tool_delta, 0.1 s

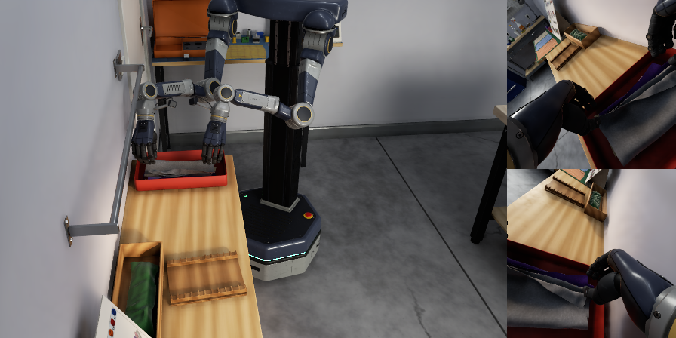R -345 959 1552, 14 99 0, -12 1 -99, 22, tips 15 28 124, 21 65 125, 4 65 126, -13 66 122, -28 68 109. L -152 961 1563, -14 99 3, 12 -1 99, 22, tips 15 -28 124, 21 -65 125, 4 -66 125, -13 -66 121, -28 -67 110. Base. Camera 1057, 1 54 84, 100 -1 0

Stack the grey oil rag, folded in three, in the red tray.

R502495483484500499501t500500500i500501500m500500500r500501500l500500500 L505507481517501505501t500500499i500499500m500499500r500501501l500500500 B500500500
